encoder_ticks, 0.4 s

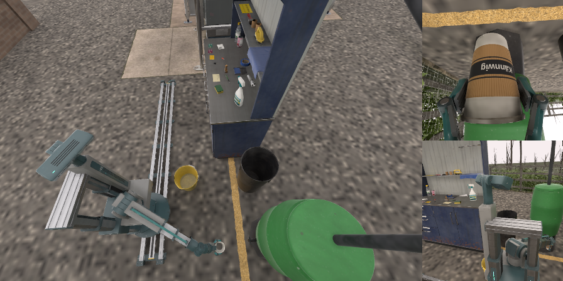R joints 33 68 95 95 39 -35 -57, 714 -331 441, 69 -2 -72, 3 100 0, 74. Torso joints 360. Base. Camera 685 -239 2069, 2 51 -86, 100 -7 -2
2422,2821,95,95,2489,1652,1403,74,360,0,0,2048

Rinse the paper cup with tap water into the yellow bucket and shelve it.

2403,2714,131,131,2597,1734,1279,73,360,0,0,2048
